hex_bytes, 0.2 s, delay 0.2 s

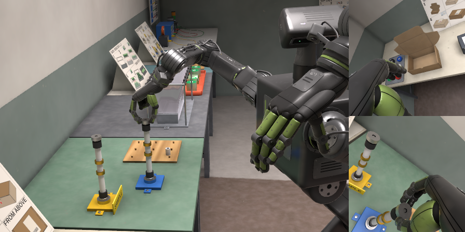R -122 512 1350, 0 100 0, -98 0 18, 26, tips 17 26 124, 24 66 125, 6 67 125, -10 43 56, -22 42 51. L 171 301 616, 0 100 0, 96 0 27, 96, tips 15 12 123, 21 -106 124, 4 -106 125, -13 -107 122, -28 -104 102. Base. Camera 757, -2 35 94, 100 5 0

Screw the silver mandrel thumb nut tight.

7F97F280680C7E83D09847F07E28027FF83380280382A8018017F18347FB7F28268048027FE800800800000800800800800800800800800800800800800800800800800800800
